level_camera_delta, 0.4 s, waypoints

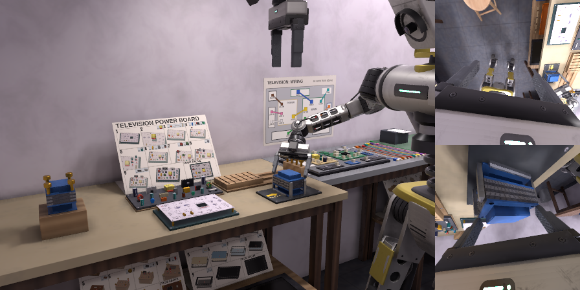R 266 405 1324, -31 68 -66, 91 1 -42, 110. L 152 -3 833, 0 100 0, -19 0 98, 110. Base. Camera 489, 0 22 98, 100 2 0

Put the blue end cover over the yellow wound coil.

R505470509504495498500 L500500500
